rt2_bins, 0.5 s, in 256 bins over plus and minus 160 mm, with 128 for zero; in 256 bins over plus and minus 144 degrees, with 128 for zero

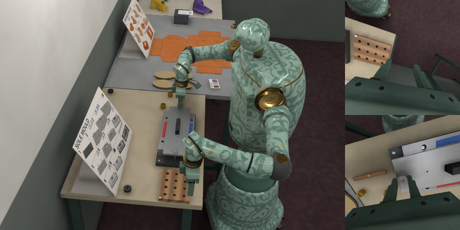R 383 -166 104, 0 0 -100, 22 98 0, 27. L 440 445 173, 1 1 -100, 13 99 1, 59. Base. Camera 674 1403 1262, -13 -78 -61, -99 13 4

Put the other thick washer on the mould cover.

0 128 128 115 128 128 128 254 128 128 128 128 128 128 119 128 128 128
